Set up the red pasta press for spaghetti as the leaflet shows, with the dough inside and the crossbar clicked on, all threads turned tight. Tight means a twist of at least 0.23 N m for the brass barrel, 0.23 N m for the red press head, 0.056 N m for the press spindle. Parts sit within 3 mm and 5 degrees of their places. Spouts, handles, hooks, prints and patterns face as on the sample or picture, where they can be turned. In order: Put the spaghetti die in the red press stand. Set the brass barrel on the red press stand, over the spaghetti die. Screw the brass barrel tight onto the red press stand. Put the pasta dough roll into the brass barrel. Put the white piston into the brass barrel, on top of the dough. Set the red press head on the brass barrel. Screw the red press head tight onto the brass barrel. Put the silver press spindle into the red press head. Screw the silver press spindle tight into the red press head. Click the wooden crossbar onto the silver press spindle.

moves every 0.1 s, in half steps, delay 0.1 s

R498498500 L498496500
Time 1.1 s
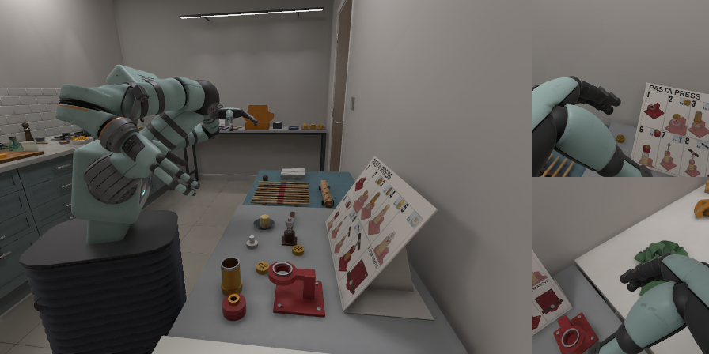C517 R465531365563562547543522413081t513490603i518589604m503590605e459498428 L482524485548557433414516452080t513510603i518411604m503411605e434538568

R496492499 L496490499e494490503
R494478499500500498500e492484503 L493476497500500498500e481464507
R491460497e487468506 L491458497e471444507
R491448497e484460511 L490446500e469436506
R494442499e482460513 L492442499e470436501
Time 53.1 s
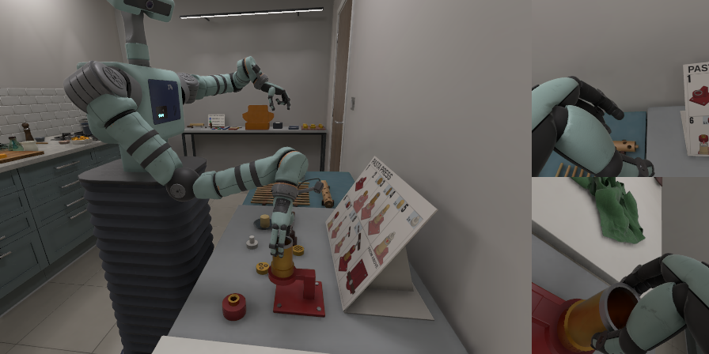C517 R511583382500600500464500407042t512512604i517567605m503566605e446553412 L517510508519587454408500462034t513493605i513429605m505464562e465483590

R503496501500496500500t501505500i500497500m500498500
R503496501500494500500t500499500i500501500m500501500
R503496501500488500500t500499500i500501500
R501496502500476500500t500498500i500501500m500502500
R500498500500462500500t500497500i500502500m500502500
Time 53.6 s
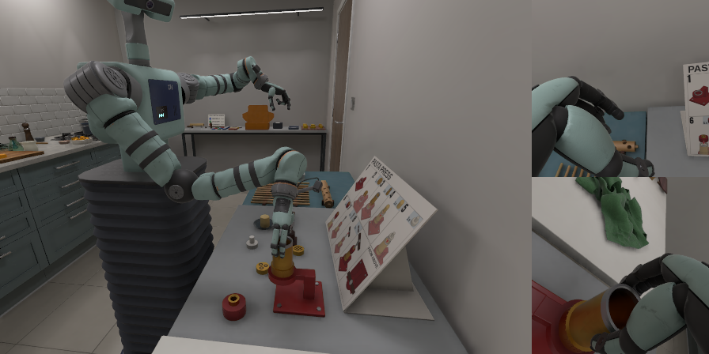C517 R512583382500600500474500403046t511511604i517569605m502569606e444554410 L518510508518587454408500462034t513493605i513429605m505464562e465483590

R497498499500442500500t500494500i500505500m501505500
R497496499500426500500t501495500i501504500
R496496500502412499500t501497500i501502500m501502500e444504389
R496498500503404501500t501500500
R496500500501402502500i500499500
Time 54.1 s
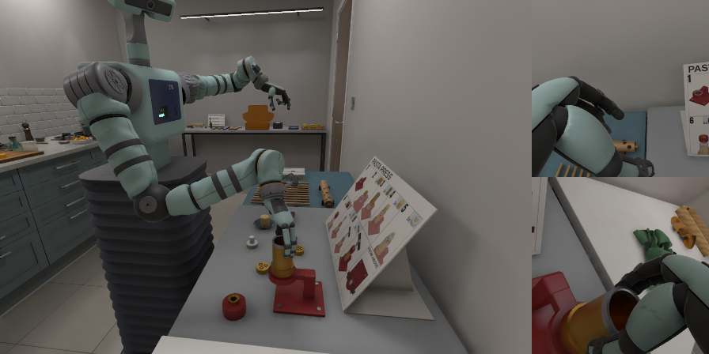C517 R512583383500600499544499410055t512506605i518573606m503573606e431557385 L518510508519587454407500462034t513493605i513429605m505464562e465483590

R497500499503402501500e451450375
R497498499503402501500
R496496500503402501500
R496496500503400501500
R497494499503402498500
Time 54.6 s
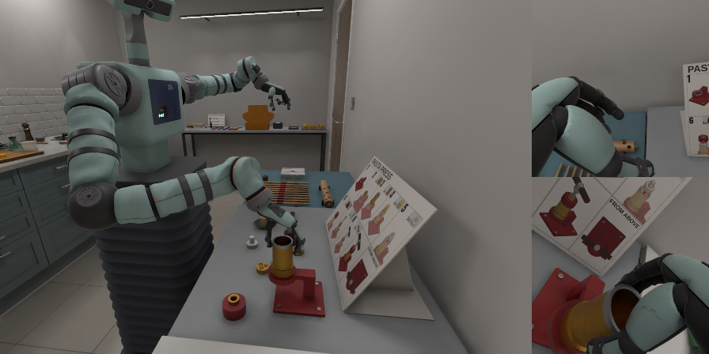C517 R511583383499600499598501482054t512506604i518572606m504573606e420541358 L518510508519587454407500462034t513493605i513429605m505464562e465483590

R498494497503402498500
R498494497502402499500
R500494496503402501500
R502494496503402501500e541484505
R502494499502402499500
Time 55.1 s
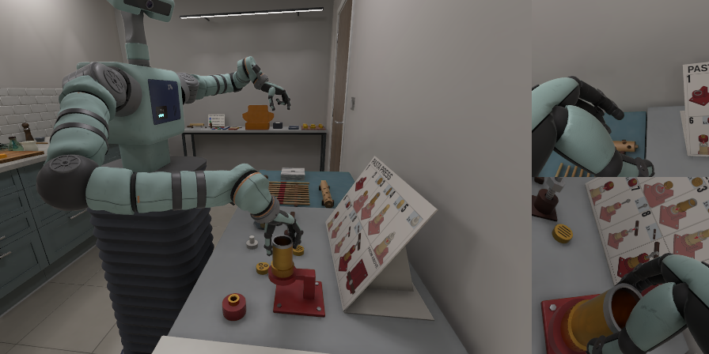C517 R510583383499600499573501568054t512506604i517572606m504573606e425529350 L518510508519587454408500462034t513493605i513429605m505464562e465483590

R500494500502402499500
R500494500502402499500
R500494500502402499500
R497494499500402500500
R497496499498404501500
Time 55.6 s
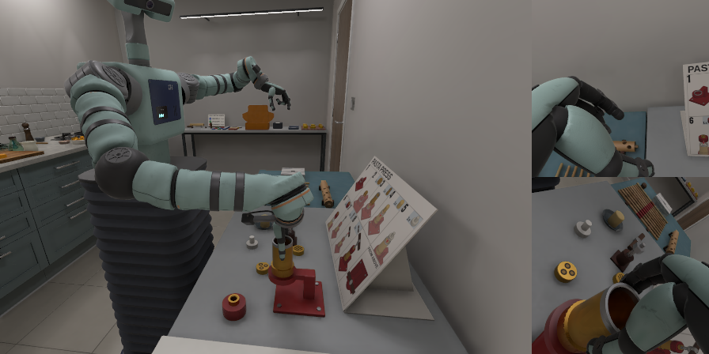C517 R511583382501600501490499599054t512506604i518572606m504573606e444527360 L518510508519587454408500462034t513493605i513429605m505464562e465483590

R500496500498418501500
R500494500498438501500
R497496499497464499500
R497496499
hold
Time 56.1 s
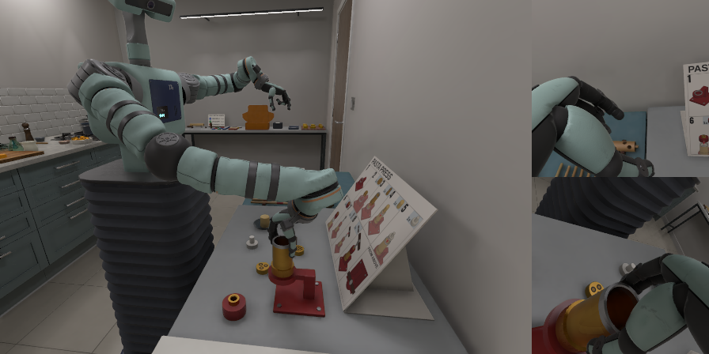C517 R511583382501600501445500583054t512506604i517572606m504573606e456523369 L518510508518587454408500462034t513493605i513429605m505464562e465483590

R497496499498500501500
hold
hold
R498498501500502500500t501503500i500498500m500497500
R498498501500506500500t501505500i500496500m500495500
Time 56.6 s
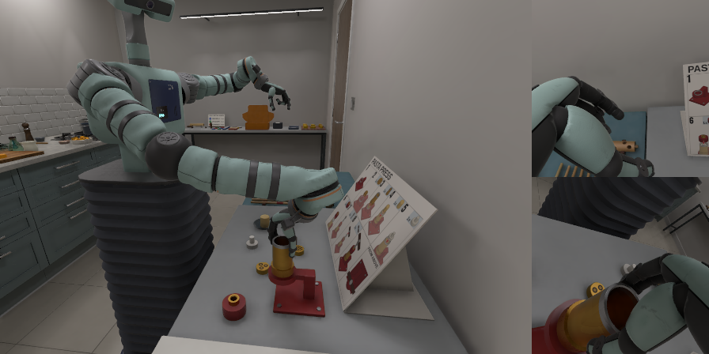C517 R511583382500600500445500584053t512506605i517572606m504572606e456523369 L518510508518587454408500462034t513493605i513429605m505464562e465483590

R497496499500508500500i500496500
R497496499500508500500t500505500i500495500m500495500
R496498500500514500500t500504500i500496500m500494500
R496498500500526500500t500499500i500501500
R497498502500550500500t501506500i500497500m500498499
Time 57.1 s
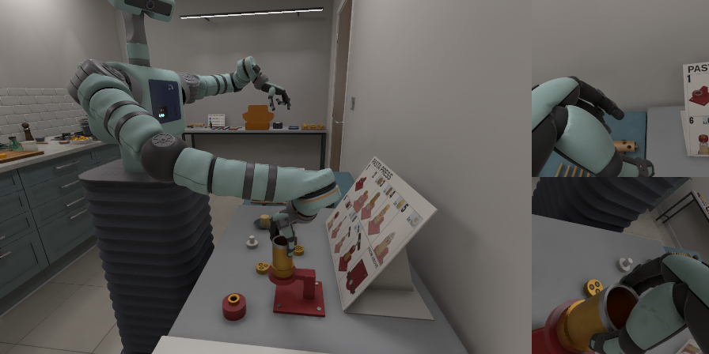C517 R511583382500600500457500590044t512510605i518568606m504566606e453524367 L518510508519587454408500462034t513493605i513429605m505464562e465483590

R498498501500574500500t502514498i500492499m500497498
R497498499500590500500t503522496i500487498m500495498
R496498500499598498500i500489498
R497498502501600497500t503521496i499487498m500492499
R497498502502600499500
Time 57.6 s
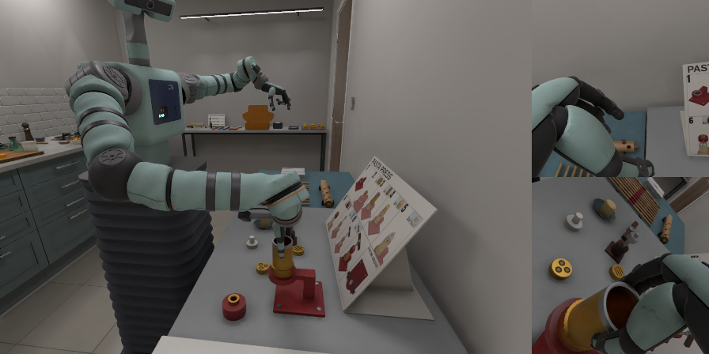C517 R511583382500600499538501593042t512512604i518567605m503566605e433529354 L518510508518587454407500462034t513493605i513429605m505464562e465483590

R498498504502600499500
R498498504501600497500
R498498504501600497500e461508491
R499498506502600499500
R499498506500600500500
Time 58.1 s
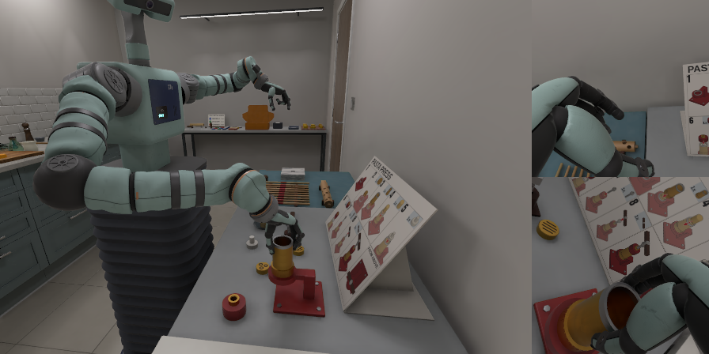C517 R511583382499600500597501524042t511512604i517567605m503566605e421530350 L518510508519587454408500462034t513493605i513429605m505464562e465483590

R500498504499600498500
R500498504499602498500
R502496503499600498500t505520496
R502496503499600498500
R502496503498602501500
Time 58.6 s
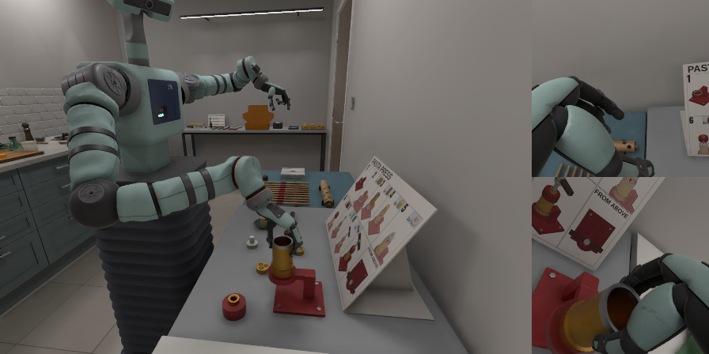C517 R511583382500600501577500436042t508512604i518566605m503566606e425547366 L518510508519587454408500462034t513493605i513429605m505464562e465483590

R503496501498602501500t509521496i499489498
R503496501497602499500
R499496498498602501500t512522496
R496496498498600501500
R494498499497586502500
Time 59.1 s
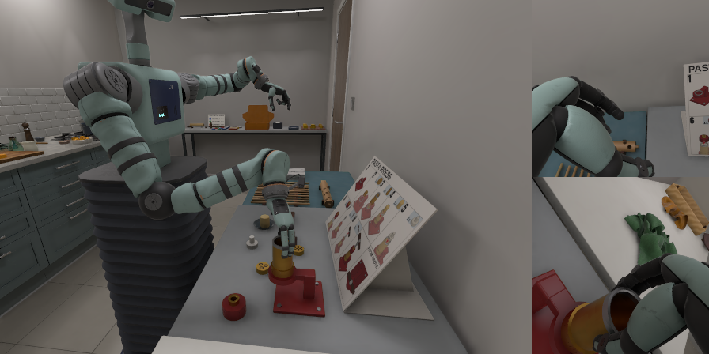C517 R513583382501600501494501400040t513513604i519564605m504567606e440556400 L518510508518587454408499462034t513493605i513429605m505464562e465483590

R491498501497566502500
R488498503498538501500t501516497m499489497
Rt497514498m499488497
hold
R487498506
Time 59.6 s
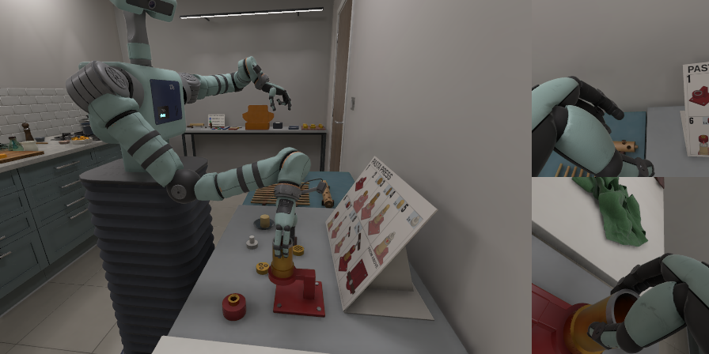C517 R513583381501600500465500406036t519517604i518562605m504567606e446553410 L518510508518587454408500462034t513493605i513429605m505464562e465483590

Rt497512498i499494499m499493499
Rt499504500i500498500m500498500
R487496506t500499500i500501500m500501500e505498516
R489494505t500499500i499501500m500501500
R493492504t498499500i499501500m500502500
R495488503501494502500t497498500i499500500m500502500
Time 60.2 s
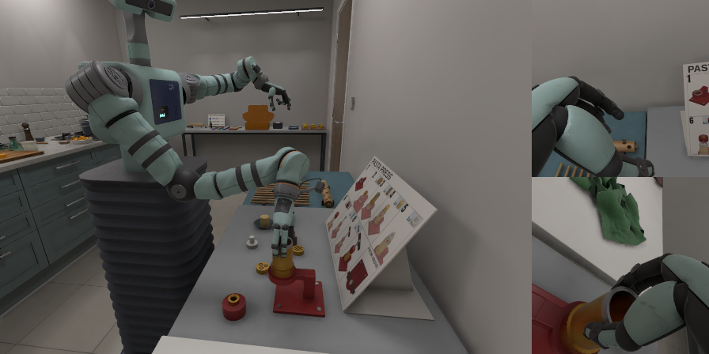C517 R512583382501600500464500407041t522514605i519567605m504569606e446553412 L518510508519587454407500462034t513493605i513429605m505464562e465483590

R497482502501488502500t496494500i499503500m500505500
R500474500500480500500t494488499i499509499m500509499
R500466500500472500500t494489499i499510499m499506499
R497462499498468501500t495494500i499507500m499502499
R497462499500470500500i500502500
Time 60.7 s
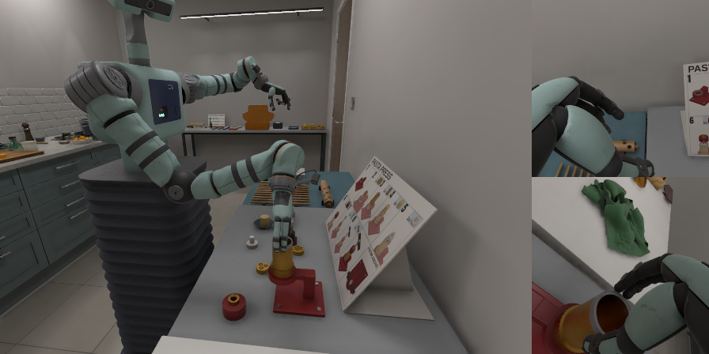C517 R512576382500600500481500402061t515503604i518576605m504577605e444555409 L518510508518587454408500462034t513493605i513429605m505464562e465483590

R497470499500476500500
R497480499500482500500i500498500
R499488498
R499494498
hold
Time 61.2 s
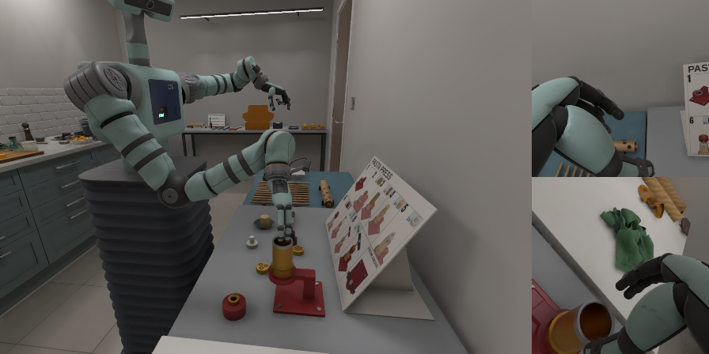C517 R512571382500600500498500400061t513502605i518576605m504576605e443555407 L518510508519587454408500462034t513493605i513429605m505464562e465483590

R497498499500500500500
hold
hold
R498496497
hold
hold
R496498498
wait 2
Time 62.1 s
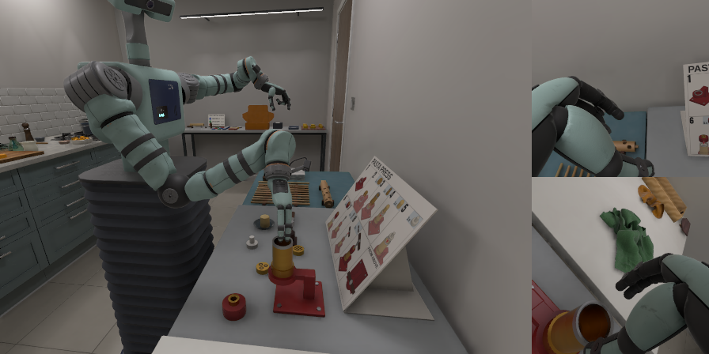C517 R511571382500600500498500400061t513502605i518576605m503576605e442555407 L518510508519587454408500462034t513493605i513429605m505464562e465483590

Ri500501501m500499500
Rt500497500i499504501m500490499
Rt500492500i497509500m500473486
Rt500489499i496511499m501463467
Rt500490498i496509498m502472461
hold
Rt500497499m501497487
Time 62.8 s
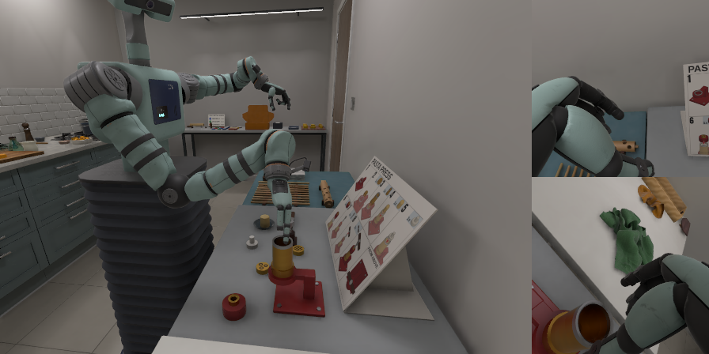C517 R511571382500600500498500400059t513491604i514588604m505538571e442555407 L518510508518587454408500462034t513493605i513429605m505464562e465483590

Rm500499495
hold
R498498508501496497500t500511501i500495501
R499498524501492494500t500517501i500489501
R504498544501486490500i500489501
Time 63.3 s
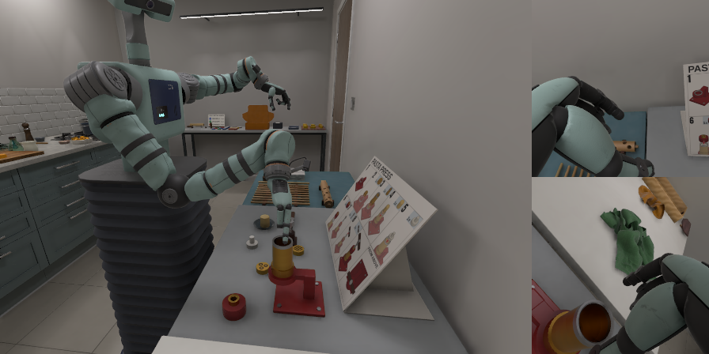C517 R512571384501600500500500400054t513494604i513586605m505537562e441556408 L518510508518587454408500462034t513493605i513429605m505464562e465483590

R511500562500480486500t500511500i500488500
R515500573503476482500i500494500e485510498
R516502582504474481500i500494500e486508492
R511506585506474480500t500504500e482508490
R504510585506474480500t500509500i500492500m500500499
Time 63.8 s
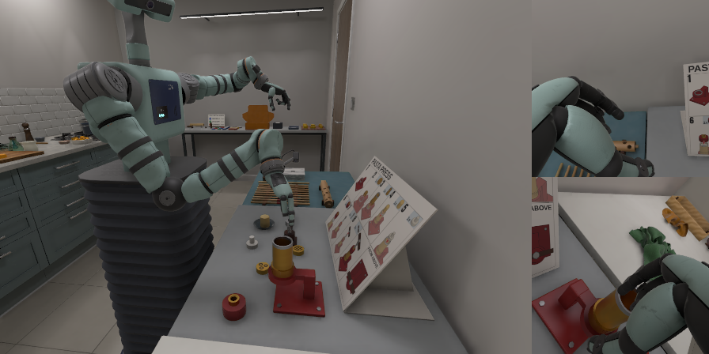C517 R516572403516599503520499402033t513509604i513572605m505537562e437559407 L518510508518587454408500462034t513493605i513429605m505464562e465483590

R494514584508472479500t500502500i500497500m501500500
R487518584509472480500t500498500i500499500m500500501
R479522582510472482500m500500501e471512473
R472524579512472481500e470510467
R467526575512472481500e468508468
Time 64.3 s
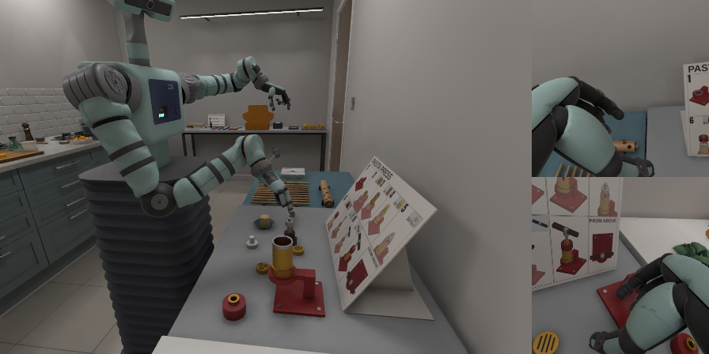C517 R514577427532593515545499411030t513510604i513569605m505537563e429562402 L518510508518587454407500462034t513493605i513429605m505464562e465483590

R463528573513472483500e470504467
R459532571515472483500e472502463
R456536568515472483500e474500462
R455538564515472483500e479498463
R454542562516472485500e483496466
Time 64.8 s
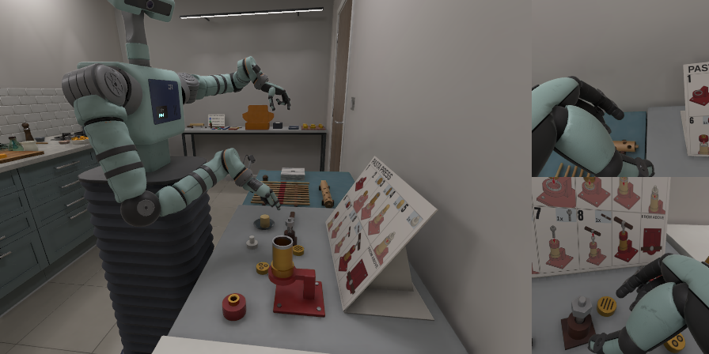C517 R504586448541584535566499425031t513509604i513569605m505537563e421563394 L518510508518587454408500462034t513493605i513429605m505464562e465483590

R458544557516472488500e488496470
R463546550516474488500e494494475
R471544537514478491500e500494481
R486536523510484494500e505494485
R496524512507490496500
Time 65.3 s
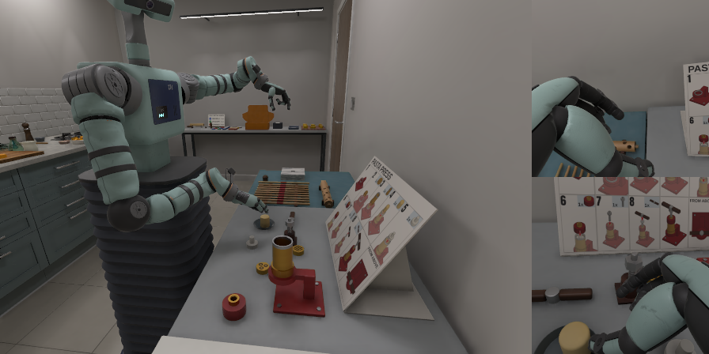C517 R495598462539574555581500442031t513509604i513569605m505537563e420562388 L518510508519587454408500462034t513493605i513429605m505464562e465483590

hold
hold
hold
R504510510
R512524519
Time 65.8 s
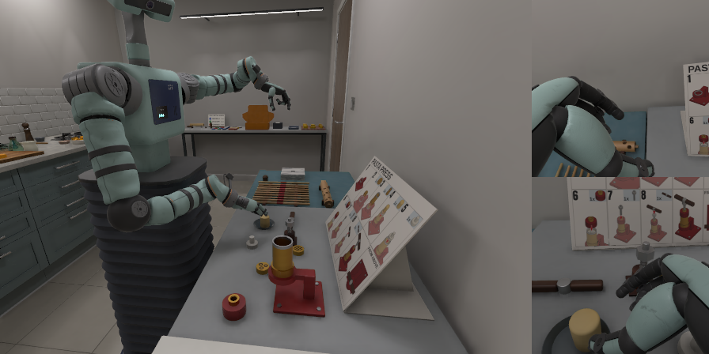C517 R495601463538573557583500444031t513509604i513569605m505537563e421562389 L518510508519587454408500462034t513493605i513429605m505464562e465483590

R514526522
R513524520
R512522519
R511518517
R505510508
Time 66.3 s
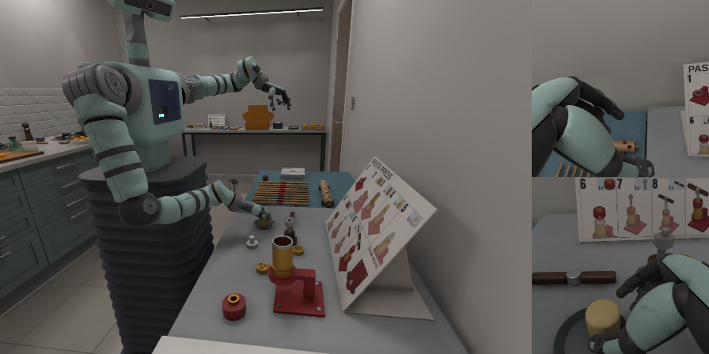C517 R499608469538573557583500444031t513509604i513569605m505537563e424563397 L518510508518587454408500462034t513493605i513429605m505464562e465483590

hold
hold
Rt500504500i500497500
Rt500506500i500491500
Ri500495500
Rt500505500i500495500
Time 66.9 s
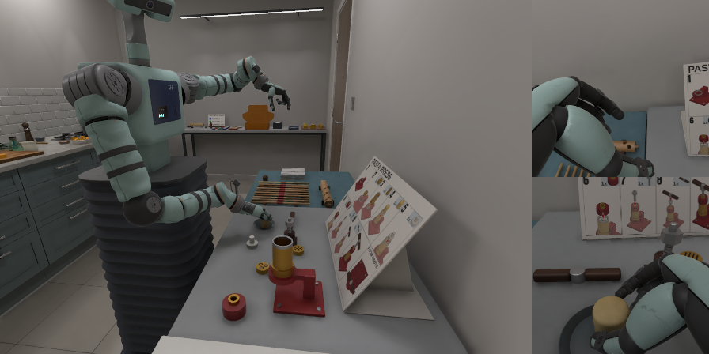C517 R499609470538573557583500444023t513514604i513563605m505537563e424563397 L518510508519587454408500462034t513493605i513429605m505464562e465483590

Rt500504500i500496500
Rt500504500
Rt500501500i499500500
Rt500502500i500497500m500500499
R497496499m500500498
R497486499t500503499i500495499m500500497e506496494
R499472498t500504499e506496491
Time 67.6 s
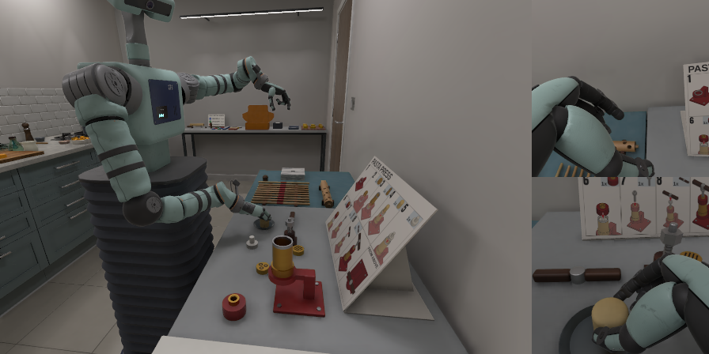C517 R499608470538573557583500444020t513516605i513561606m505537561e425563397 L518510508519587454408500462034t513493605i513429605m505464562e465483590

R500458496502504499500t500505499m500500498e497500495
R499444491502510499500i501497500m500500498e490502499
R499430477500516500500e485504498
R500424460500520500500e478506495
R502426444499522498500e475506490
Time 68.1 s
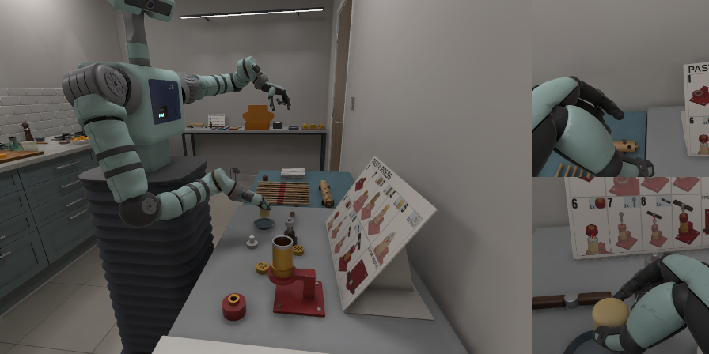C517 R500593465544573553576501436018t512517604i513560606m505537558e421563395 L518510508518587454407500462034t513493605i513429605m505464562e465483590

R506432430499522498500e477502486
R507440422500522500500e478500483
R507446417500524500500e478500483
R508452412499524498500e479500482
R509458409499524498500e483498480
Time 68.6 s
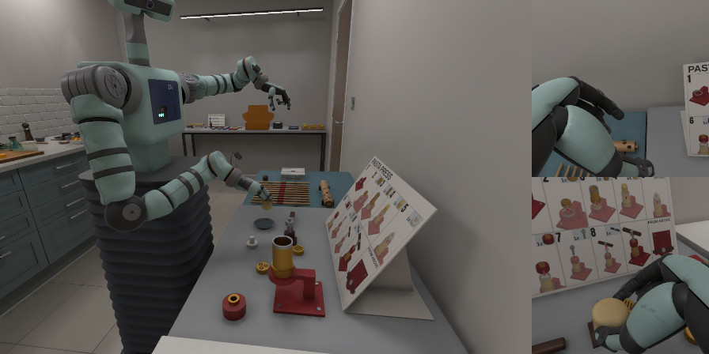C517 R502577444554573542561500421018t512518604i513560606m505537558e415563390 L518510508518587454407500462034t513493605i513429605m505464562e465483590

R509462409500524500500e485498481
R508466408500524500500e487496482
R509470406499524498500e488496481
R509472406499524498500e491494482
R508476405499524498500e493494481
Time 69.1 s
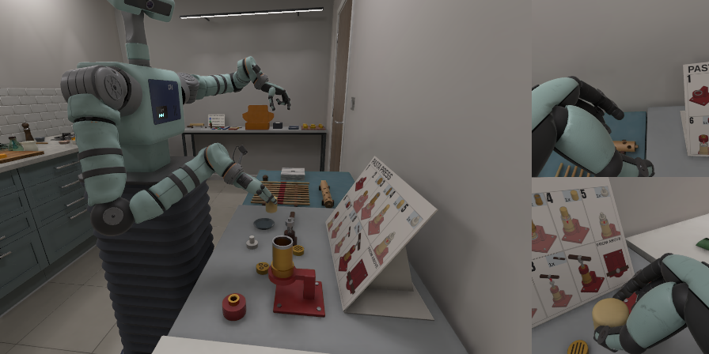C517 R505569418562573530543500410018t512518604i513560606m505537558e411562385 L518510508518587454407500462034t513493605i513429605m505464562e465483590

R509478406500524500500t501502500i500496499e494492480
R510484404500524500500e496490479
R508488405499524498500e498490478
R507492410499522498500e499492479
R506498420500520500500e501492483
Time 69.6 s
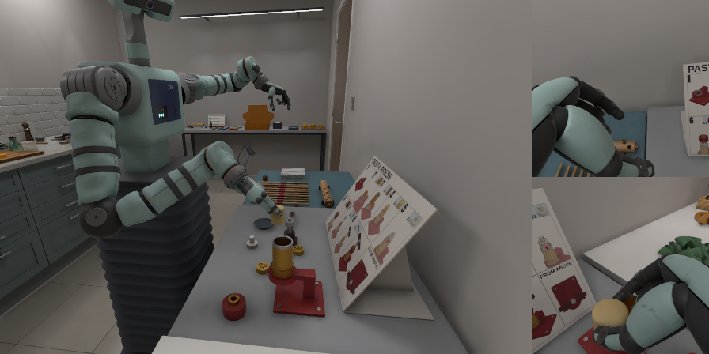C517 R508565392567572516523501403018t513517604i513559605m505537558e410560378 L518510508518587454407500462034t513493605i513429605m505464562e465483590

R506504439500516500500e501492487
R504506457497512499500e499494491
R499504479
R497500495500502500500
hold
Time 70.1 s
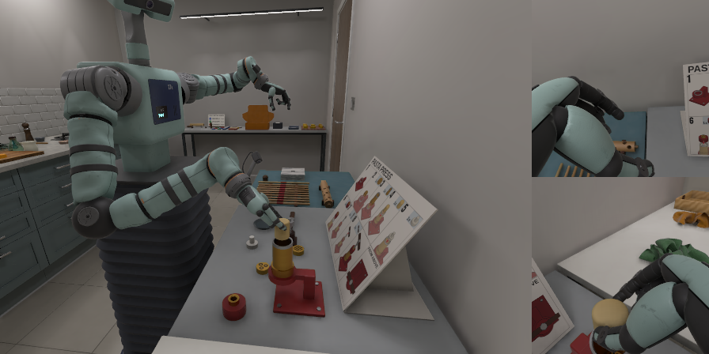C517 R510567382568572510514500401018t513517604i513559605m505537558e410558376 L518510508519587454408500462034t513493605i513429605m505464562e465483590

R498496501t501504500i500498500
hold
hold
Ri500496499
R499496503
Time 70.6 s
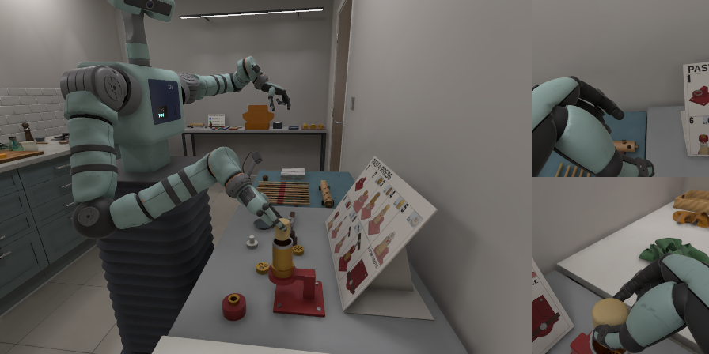C517 R510567382568572510514500401017t513518605i513560605m505537558e410558376 L518510508518587454408500462034t513493605i513429605m505464562e465483590

hold
hold
R497498499t500504499
hold
R497500499
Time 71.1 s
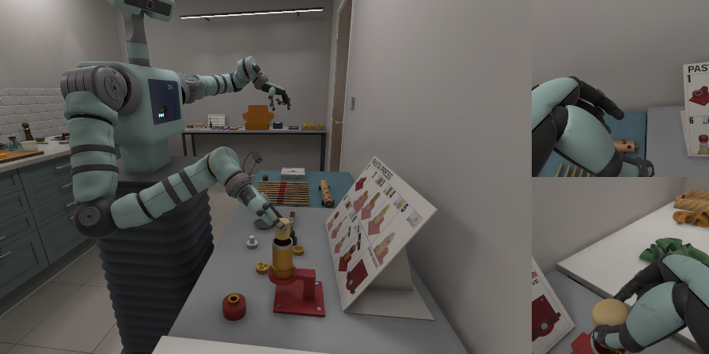C517 R510567382568572510514500401017t513518604i512559605m505537558e410558377 L518510508519587454408500462034t513493605i513429605m505464562e465483590

R498504497
R498510497
R496516498
R497520499
R497522499
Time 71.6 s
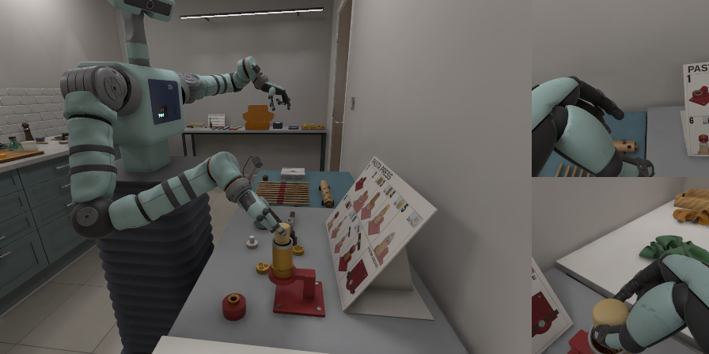C517 R510571382568572510514500401017t513518604i512559605m505537558e409558376 L518510508519587454408500462034t513493605i513429605m505464562e465483590

R497520499
R497518499t499504500i501496500
R498514501e500498493
R498508501e500496493
R497504499
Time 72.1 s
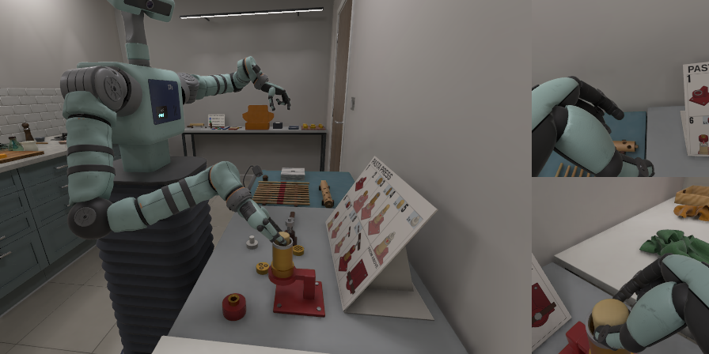C517 R510576382568572510514500401017t512518605i513559606m505537558e408558375 L518510508518587454408500462034t513493605i513429605m505464562e465483590

Rt500503499i500497499
Rt499502499m500500501
Ri500498499
R500498500i501497500
Rt499501500i500498500
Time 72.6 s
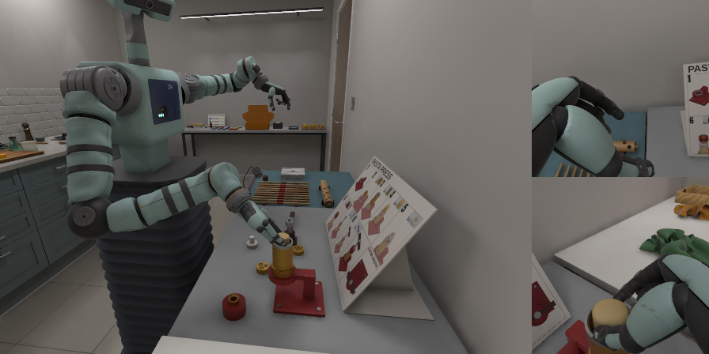C517 R510576382568572510514500401017t513518604i513559605m505537559e408558375 L518510508519587454408500462034t513493605i513429605m505464562e465483590

Rt501500500i500499500m500500499
R499496498t501499500i500501500
R499494498t500498500i500502500
R497486502500498500500t500498500i500503500
R494476509500494500500t500497500i500504500m500500501
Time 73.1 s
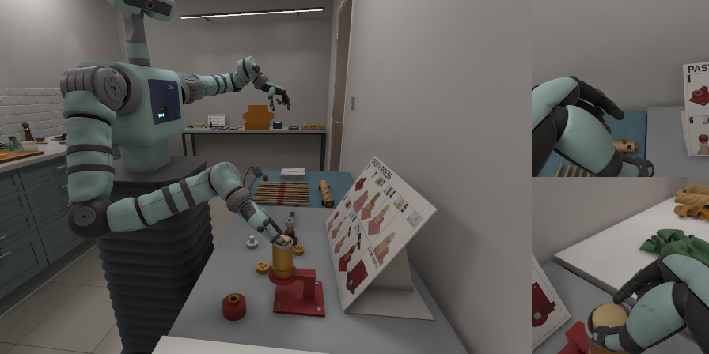C517 R510575382568572510515500401020t513516604i513561605m505537558e408558375 L518510508518587454408500462034t513493605i513429605m505464562e465483590

R482476523500488500500t500493500i500508500m500500502
R468486546500480500500m500500503
R458500564498472501500m500500503e468496487
R453512572498468501500e465490482
R452522578501466502500e465490482
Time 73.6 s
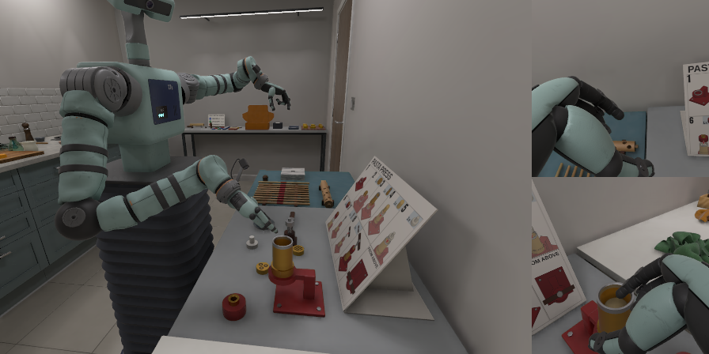C517 R501574396564573523534499406030t513510604i513569605m505536561e401557373 L518510508519587454408500462034t513493605i513429605m505464562e465483590

R452530578501464502500m500500501e469488482
R454538577499464503500e475488483
R455540576499464503500e480488484
R458546572501464502500e488488484
R461554570501464502500e494492487
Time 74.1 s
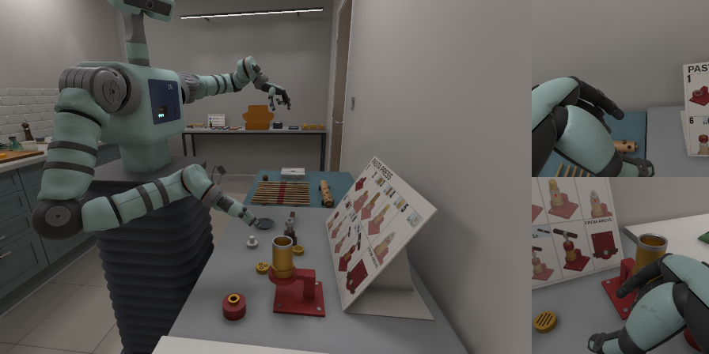C517 R489585417552574542563500422031t513509604i513569605m505536562e394555369 L518510508518587454408500462034t513493605i513429605m505464562e465483590

R467558564498466501500e504494491
R476562555498468501500
R486556542501472502500
R495544527501478502500
R499528513500486500500
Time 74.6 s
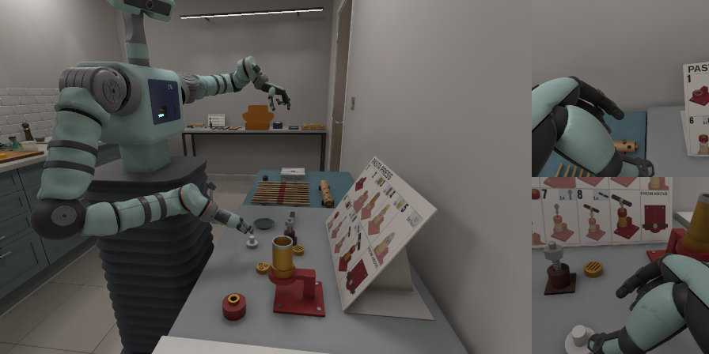C517 R484600431538575554581500442031t513509604i513569605m505536562e397554369 L518510508519587454408500462034t513493605i513429605m505464562e465483590

R499512503
hold
hold
R505510511t500503500i500497500
R513524520t500505500i500495500
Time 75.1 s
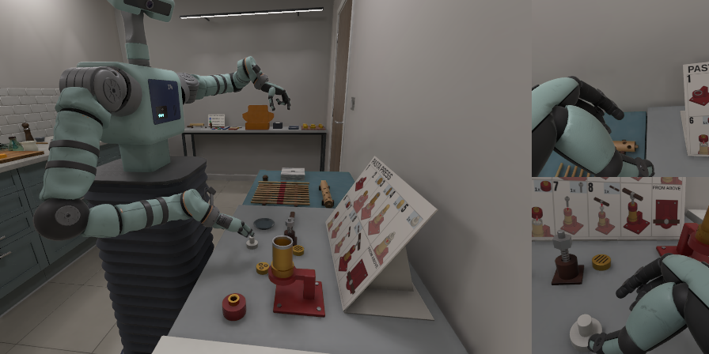C517 R484603433537575555583500444030t513510604i513569605m505536562e398555370 L518510508519587454408500462034t513493605i513429605m505464562e465483590

R514526522t500505500e521516522
R513524520t500505500i500495500
R512522519t500501500i500498500
R508520516t500503500i500496500m500500498
R504510510t500499500i500499500m500501500
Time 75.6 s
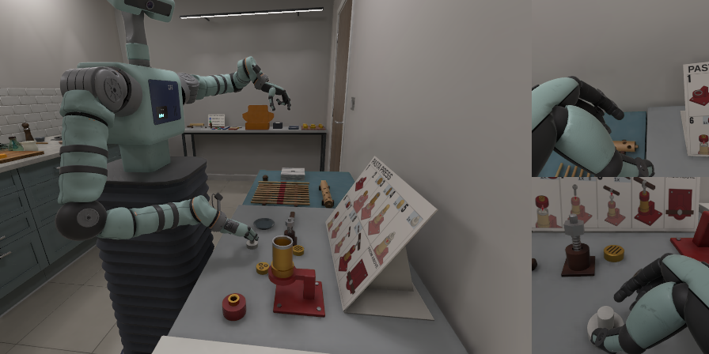C517 R488611438537575555583500444022t513515604i513562606m505536562e402559376 L518510508518587454408500462034t513493605i513429605m505464562e465483590

Rt500503500i500496500m500500499
R498498501t500501500i500501500m500500501
Ri500501500
Rt500502500i500497500
Rt500504500i500494500
Rt500505500
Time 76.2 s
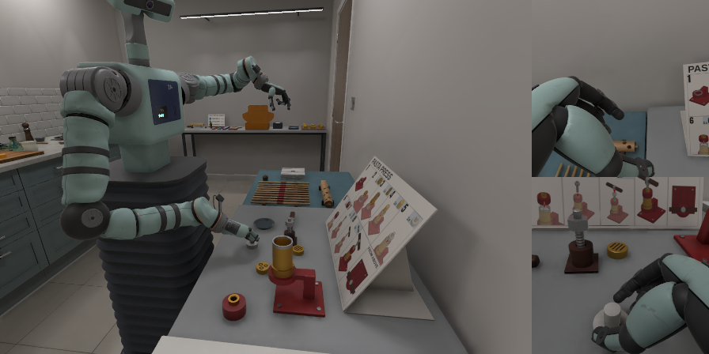C517 R488611439537575555583500444019t513517604i513560606m505536562e403559377 L518510508518587454408500462034t513493605i513429605m505464562e465483590

Ri500494500
Rt499504500i500494500
Rt499504500i500494500
Rt499504500i500493500
Rt500504500i501493500
